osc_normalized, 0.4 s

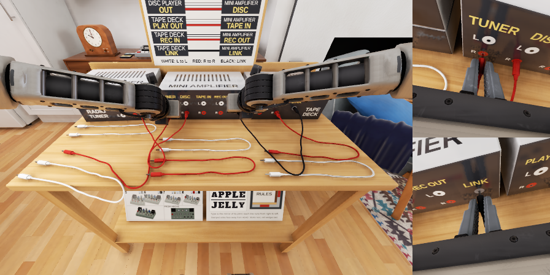R 593 -125 62, 74 -1 -67, -1 -100 0, 11. L 597 125 42, 74 0 -67, -1 -100 -1, 11. Base. Head -1 41. Camera 124 -1 343, 76 -1 -66, -2 -100 0

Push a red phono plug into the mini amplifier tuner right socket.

[0.088, -0.001, 0.000, 0.000, 0.000, 0.000, 1.00, 0.087, -0.004, 0.002, 0.000, 0.000, 0.000, 0.99, -0.003, 0.000, 0.000, 0.000, 0.000]
